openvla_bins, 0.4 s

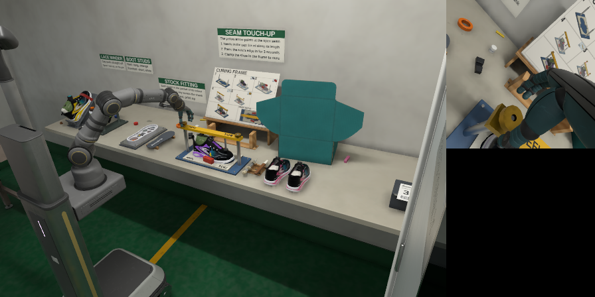R -200 -143 1812, 7 87 48, 52 -44 73, 64, tips 7 -4 103, 18 73 105, 3 73 105. Base. Camera 922, -7 -87 -48

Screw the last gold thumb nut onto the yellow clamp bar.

124 125 134 128 128 128 140 130 131 129 128 128 128 128 128 128 128 128 128
